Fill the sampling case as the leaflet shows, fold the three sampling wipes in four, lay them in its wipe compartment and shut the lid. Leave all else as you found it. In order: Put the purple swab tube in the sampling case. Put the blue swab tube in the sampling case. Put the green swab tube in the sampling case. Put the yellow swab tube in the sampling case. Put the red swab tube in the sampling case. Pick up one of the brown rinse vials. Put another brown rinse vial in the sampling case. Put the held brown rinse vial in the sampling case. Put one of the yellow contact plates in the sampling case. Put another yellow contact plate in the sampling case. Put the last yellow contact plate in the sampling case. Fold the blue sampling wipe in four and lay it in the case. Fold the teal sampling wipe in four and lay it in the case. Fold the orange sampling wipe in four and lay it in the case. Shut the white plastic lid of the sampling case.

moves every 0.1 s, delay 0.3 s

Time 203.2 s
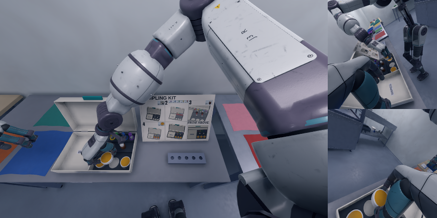C550 R428640290501600500417501444032t523522653i522592655m509556579e528519350 L355605292500600500401500483058t521481654i530403655m506403655e332543182 E486550

R500518500e510532503
R500512499e508524502
hold
hold
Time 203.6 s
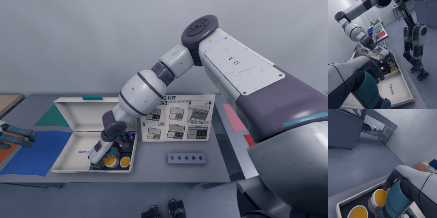C550 R428652289501600500417501445032t523522653i522592655m509556579e533539352 L355605292500600500401500483058t521481654i530403655m506403655e332543182 E486550

R500500500t500513498i501488498
hold
hold
R500501500e504506501
Re507512501
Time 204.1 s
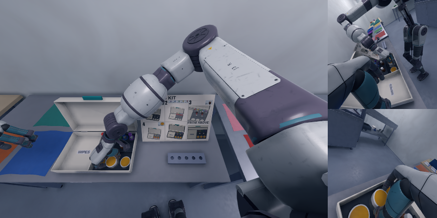C550 R428653290501600500417501445032t522522653i522592654m509556579e534541353 L355605292500600500401500483058t521481654i530403655m506403655e332543182 E486550

R499503501e507515501
R499505503e507515500
R499507503e507517500
R499507502e507518500
